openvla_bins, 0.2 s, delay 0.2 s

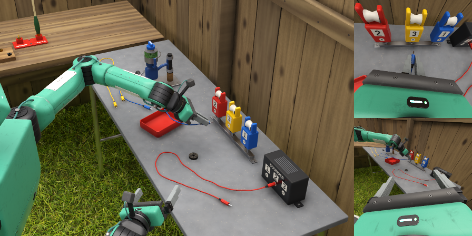R -54 203 1356, 35 -48 81, 88 -14 -46, 110. L 102 11 1810, 75 44 50, 21 55 -81, 10. Base. Camera 1153, 0 -82 -57

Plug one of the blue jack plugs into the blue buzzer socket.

128 128 128 128 128 128 255 146 151 108 128 116 120 0 128 128 128
